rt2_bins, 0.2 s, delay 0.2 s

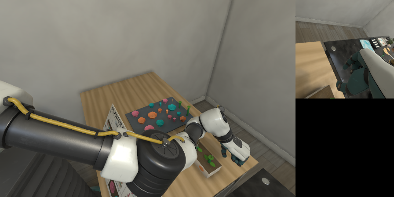R 166 -799 128, -3 -3 -100, -41 -91 4, 20, tips 15 22 124, 15 71 125, 6 44 74, -10 40 66, -21 39 60. Base. Camera -137 -491 697, 77 6 -63, 4 -100 -5

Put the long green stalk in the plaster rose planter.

0 129 127 128 128 127 130 202 128 128 128 128 128 128 128 128 128 128 128 128 128 128 128 131 127 145
